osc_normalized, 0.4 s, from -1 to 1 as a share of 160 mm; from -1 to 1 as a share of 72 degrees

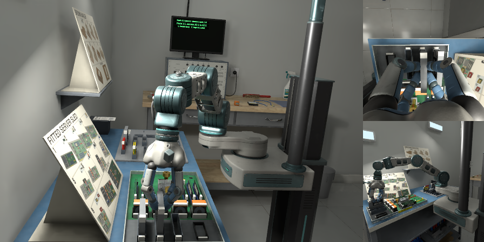R 458 506 94, 5 18 -98, 71 -70 -9, 19, tips 0 -19 156, 19 0 156, 0 19 155, -19 0 155. Base. Camera 513 1277 486, -12 -97 -22, -99 11 7

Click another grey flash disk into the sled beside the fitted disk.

[-0.005, 0.001, -0.103, 0.000, 0.000, 0.000, 0.96, 0.000, 0.000, 0.000, 0.000, 0.000, 0.000, 0.000, 0.000, 0.000, 0.000, 0.000, 0.000, 0.000, 0.000, 0.000]
